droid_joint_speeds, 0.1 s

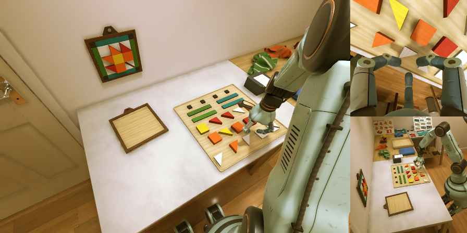R joints 47 19 117 13 38 29, 272 -309 81, 1 1 -100, 6 -100 -1, 35, tips 0 -25 133, 22 13 133, -22 13 133. Torso joints 221. Base. Camera 45 177 664, 58 -27 -77, -43 -90 0

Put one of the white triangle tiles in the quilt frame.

[0.41, 0.37, -0.28, 0.10, -0.03, 0.19, 0.76, 0.000, 0.000, 0.000, 0.000, 0.000, 0.000, 0.000, 0.000, 0.000, 0.000, 0.000, 0.000, 0.00]
